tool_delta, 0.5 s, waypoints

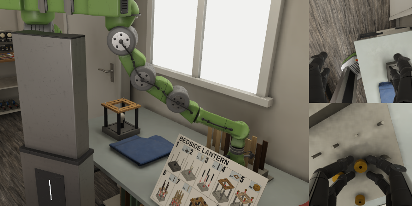R 387 796 1188, -1 100 0, 28 0 -96, 24, tips 19 -20 146, 18 20 147, -18 20 147, -18 -19 147. L -570 485 1776, 0 100 0, 87 0 49, 126, tips 18 74 147, 18 -74 147, -18 -74 147, -18 74 147. Base. Camera 826, 1 34 94, 100 -4 0

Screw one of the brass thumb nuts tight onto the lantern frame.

R500500503500500500483t500508501i500490500m500490500r500511500 L500500500500500500500
